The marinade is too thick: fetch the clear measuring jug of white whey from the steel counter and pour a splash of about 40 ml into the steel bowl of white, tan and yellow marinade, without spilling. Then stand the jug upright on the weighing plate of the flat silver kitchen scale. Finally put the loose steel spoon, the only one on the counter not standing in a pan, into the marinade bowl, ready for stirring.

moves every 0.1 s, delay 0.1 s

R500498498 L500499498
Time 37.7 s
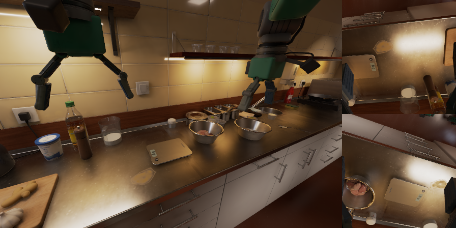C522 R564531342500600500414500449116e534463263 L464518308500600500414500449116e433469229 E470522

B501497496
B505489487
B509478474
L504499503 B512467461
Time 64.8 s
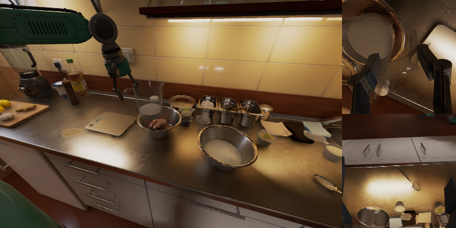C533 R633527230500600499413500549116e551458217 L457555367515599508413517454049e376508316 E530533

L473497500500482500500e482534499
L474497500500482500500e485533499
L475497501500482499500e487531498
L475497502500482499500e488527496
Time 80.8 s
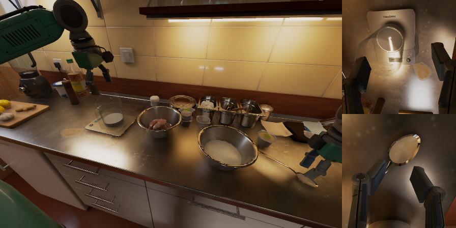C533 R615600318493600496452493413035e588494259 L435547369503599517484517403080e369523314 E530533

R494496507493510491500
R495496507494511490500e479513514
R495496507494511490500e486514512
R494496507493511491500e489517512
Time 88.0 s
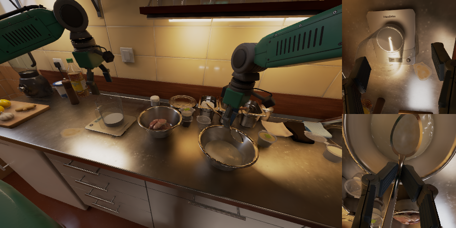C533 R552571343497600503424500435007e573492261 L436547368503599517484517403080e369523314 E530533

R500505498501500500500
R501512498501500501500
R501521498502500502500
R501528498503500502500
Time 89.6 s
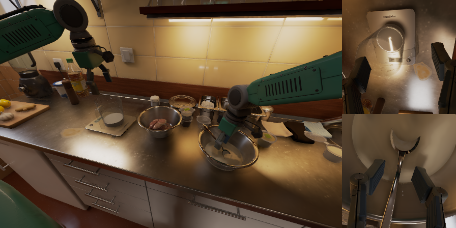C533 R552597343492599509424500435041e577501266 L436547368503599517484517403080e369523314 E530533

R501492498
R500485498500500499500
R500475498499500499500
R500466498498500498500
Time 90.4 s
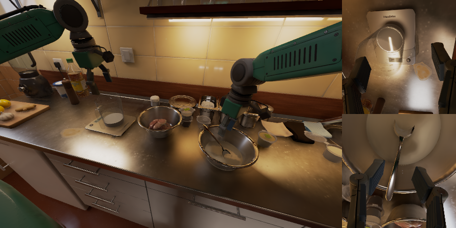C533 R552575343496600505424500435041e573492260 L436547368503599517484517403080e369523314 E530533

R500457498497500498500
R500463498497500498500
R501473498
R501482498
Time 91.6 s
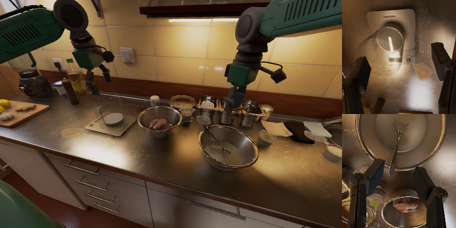C533 R552554343499600501424500435041e570489259 L436547368503599517484517403080e369523314 E530533

hold
hold
hold
hold
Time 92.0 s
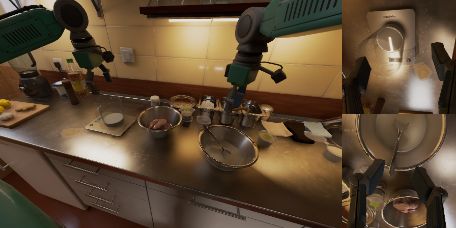C533 R552554343499600501424500435041e570489259 L436547368503599517484517403080e369523314 E530533

hold
hold
hold
hold
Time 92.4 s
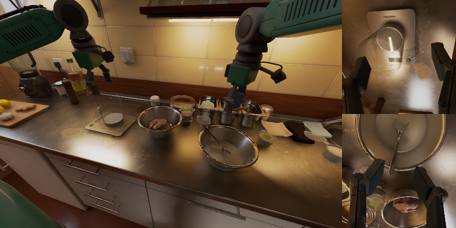C533 R552554343499600501424500435041e570489259 L436547368503599517484517403080e369523314 E530533

hold
hold
hold
hold
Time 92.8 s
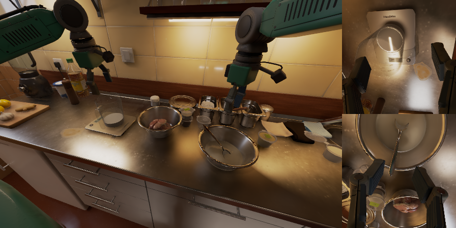C533 R552554343499600501424500435041e570489259 L436547368503599517484517403080e369523314 E530533

done
